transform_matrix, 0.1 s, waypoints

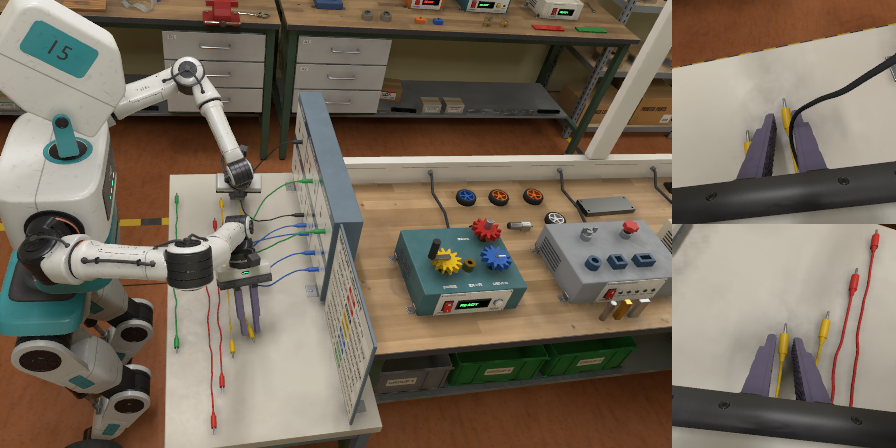R 461 -261 17, 9 -57 -82, -99 -17 0, 22. L 464 244 17, 2 57 -82, 100 -4 0, 22. Base. Camera 353 -1101 1204, 23 69 -68, 97 -19 13
right matrix: 0.137 -0.986 0.092 0.461 -0.808 -0.165 -0.566 -0.261 0.573 0.004 -0.820 0.017; gripper: 0.022
left matrix: 0.036 0.999 0.024 0.464 0.820 -0.043 0.571 0.244 0.572 -0.001 -0.821 0.017; gripper: 0.022
base: 0.000 0.000 0.000

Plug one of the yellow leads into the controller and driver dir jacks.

right matrix: 0.130 -0.988 0.088 0.461 -0.809 -0.157 -0.567 -0.261 0.574 0.003 -0.819 0.016; gripper: 0.000
left matrix: 0.035 0.999 0.025 0.464 0.821 -0.043 0.570 0.244 0.570 0.000 -0.822 0.014; gripper: 0.000
